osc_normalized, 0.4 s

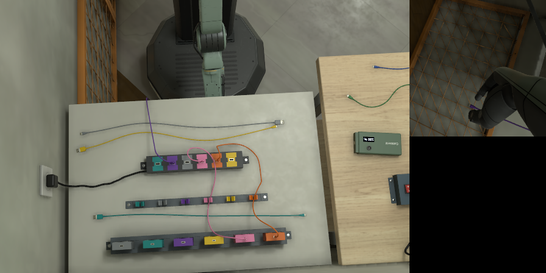R 376 -206 533, -70 -60 -39, 65 -76 0, 14, tips 20 33 149, 20 79 150, 8 52 90, -13 48 80. Base. Camera 805 -53 2269, -20 1 -98, 5 100 0

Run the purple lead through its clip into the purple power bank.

[-0.059, -0.048, -0.012, 0.004, 0.002, -0.002, 0.76, 0.000, 0.000, 0.000, 0.000, 0.000, 0.000, 0.000, 0.000, 0.000, 0.000, 0.000, 0.000, 0.000, 0.000, 0.000]
